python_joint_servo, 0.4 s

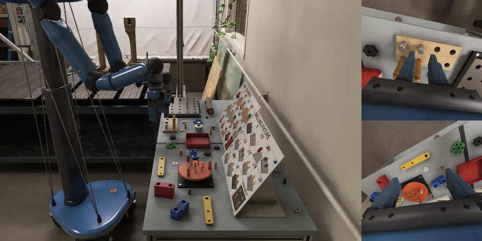R joints 1 28 87 0 -114 -1, 586 -228 257, 0 0 -100, 0 100 0, 94. L joints -9 11 81 0 -92 25, 500 147 91, 0 0 -100, -28 96 0, 30. Torso joints 845. Base. Camera 1051 -1412 798, -26 87 -41, 96 28 0
right.servo_j([0.024, 0.481, 1.511, -0.001, -1.992, -0.024])
right.gripper.move(0.094)
left.servo_j([-0.163, 0.194, 1.411, -0.005, -1.602, 0.444])
left.gripper.move(0.030)
torso.move(0.845)
base.move(0.000, 0.000, 0.000)

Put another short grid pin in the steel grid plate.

right.servo_j([0.025, 0.481, 1.510, 0.000, -1.991, -0.025])
left.servo_j([-0.166, 0.197, 1.396, 0.001, -1.588, 0.447])
